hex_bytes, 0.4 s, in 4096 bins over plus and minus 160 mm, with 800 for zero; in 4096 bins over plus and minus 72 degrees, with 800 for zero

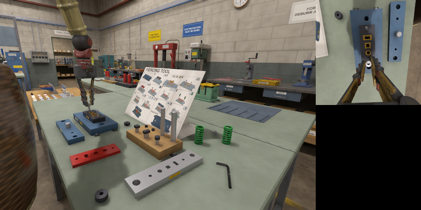R -342 199 767, 1 100 1, -76 1 -65, 17. Base. Camera 1178, 1 26 96, 100 -2 0

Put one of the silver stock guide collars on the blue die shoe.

8077FA870800800800EF4800800800
